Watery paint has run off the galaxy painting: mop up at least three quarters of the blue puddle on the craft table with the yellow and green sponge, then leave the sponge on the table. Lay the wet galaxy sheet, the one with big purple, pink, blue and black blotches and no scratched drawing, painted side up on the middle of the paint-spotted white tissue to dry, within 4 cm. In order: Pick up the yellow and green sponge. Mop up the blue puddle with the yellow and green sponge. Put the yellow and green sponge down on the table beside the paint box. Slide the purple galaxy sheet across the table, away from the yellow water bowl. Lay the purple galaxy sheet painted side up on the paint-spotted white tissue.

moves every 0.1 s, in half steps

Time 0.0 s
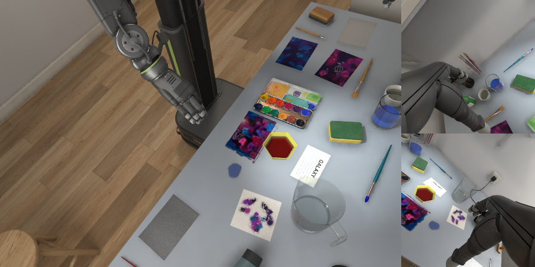C558 R470636355500600500581500441081t513490603i518589604m503590605r489590602l476588586e427535408 L584616409500600500419500559081t513510603i518411604m503410605r489410602l476412586e585574497

R499498503 L499498503
Rt500499500i500502500
R499498503t500493497i500508496m500505498r500502499
Rt500486493i500514493m500511494r500508496l500504497
Rt499483489i500518488m500516490r500512493l499510493 L500498504
Rt500486489i500515489m500516488r500518487l498515486
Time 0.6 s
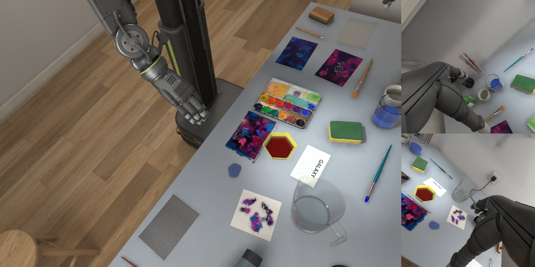C558 R470636355500600500581500441081t512478597i518600599m503599600r489597599l477590584e427535408 L584616409500600500419500559081t513510603i518411604m503410605r489410602l476412586e585574497

Rt500491492i500510491l498513488
Rt500496495i500507493m500506494
Rt500498498r500504497
Ri500501498m500501499l500503496
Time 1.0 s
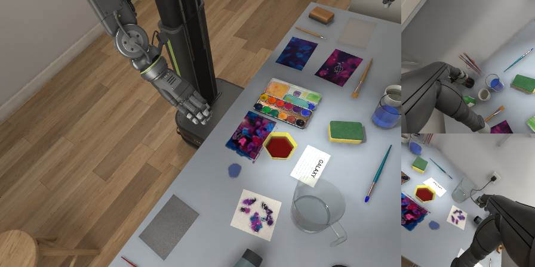C558 R470636355500600500581500441081t512469589i518611590m503610591r489610588l475601574e427535408 L584616409500600500419500559081t513510603i518411604m503410605r489410602l476412586e585574497

R501500502l499503496
R508508499497500499500i500499500
R521520492495498498500
R539536486492498496500l499503497
